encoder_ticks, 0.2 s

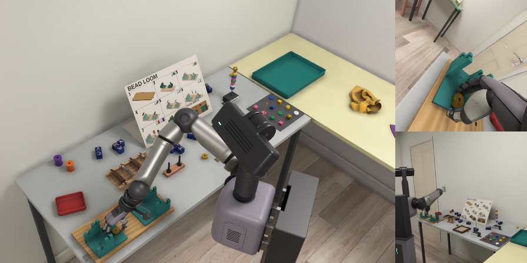R joints 111 19 47 107 -120 -24 63, 469 65 837, -2 -1 -100, 68 74 -2, 34, tips 12 16 105, 20 63 106, 6 63 105, -8 34 56. Torso joints 741. Base. Camera -48 847 2210, 22 -70 -68, -93 -35 7
3312,2260,2582,3262,686,1771,2768,34,12,16,105,20,63,106,6,63,105,-8,34,56,741,0,0,2048

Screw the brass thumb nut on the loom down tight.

3450,2069,2346,3199,798,2140,2680,34,13,16,105,20,62,106,5,63,105,-8,34,56,742,0,0,2048
